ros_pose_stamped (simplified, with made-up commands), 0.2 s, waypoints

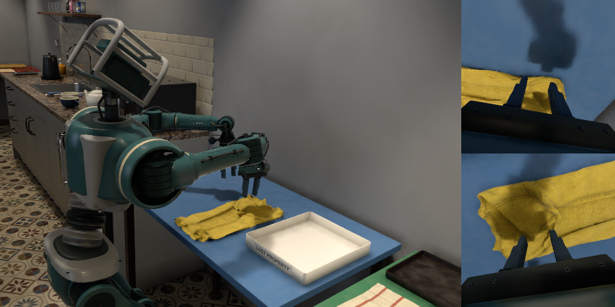R 558 -8 886, -8 1 -100, -100 -5 8, 42. L 562 137 915, 1 -13 -99, 100 -2 1, 39. Base. Camera -388 -1090 1507, 58 75 -31, 80 -60 5
right_pose: {position: {x: 0.5583, y: -0.0077, z: 0.8856}, orientation: {x: 0.722, y: -0.690, z: -0.032, w: 0.026}}
right_gripper: {position: 0.0420}
left_pose: {position: {x: 0.5624, y: 0.1371, z: 0.9147}, orientation: {x: 0.711, y: 0.699, z: -0.044, w: 0.052}}
left_gripper: {position: 0.0394}
base: {forward: 0.0000, left: 0.0000, turn_left: 0.000}

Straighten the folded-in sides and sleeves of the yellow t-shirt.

right_pose: {position: {x: 0.5736, y: 0.0030, z: 0.8762}, orientation: {x: 0.717, y: -0.697, z: -0.027, w: 0.021}}
right_gripper: {position: 0.0450}
left_pose: {position: {x: 0.5785, y: 0.1387, z: 0.9092}, orientation: {x: 0.705, y: 0.705, z: -0.047, w: 0.063}}
left_gripper: {position: 0.0386}
base: {forward: -0.0001, left: 0.0004, turn_left: 0.000}
